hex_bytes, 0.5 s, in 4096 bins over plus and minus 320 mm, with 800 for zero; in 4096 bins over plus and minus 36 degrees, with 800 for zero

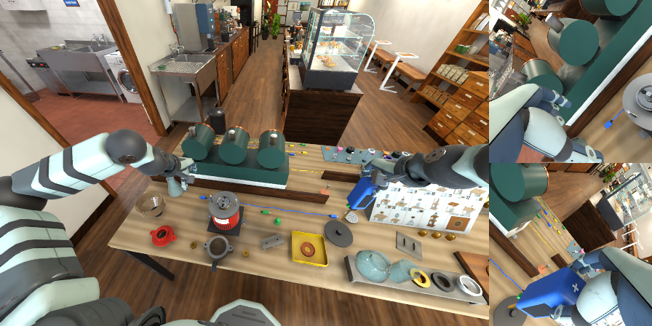R 340 366 279, 1 100 0, 17 0 99, 36, tips 6 11 103, 19 59 104, 6 60 104, -8 32 49. L -191 452 373, 0 100 -1, -17 -1 -99, 49, tips 13 2 105, 13 -81 106, 5 -37 62, -9 -34 55. Base. Head 10 45. Camera 1564, 0 71 71, 100 0 0

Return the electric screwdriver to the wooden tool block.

804802804800800800BE78008008008008008008008008008008008007FE80080080080080064C800800800800800800800800800800800800800800800800800
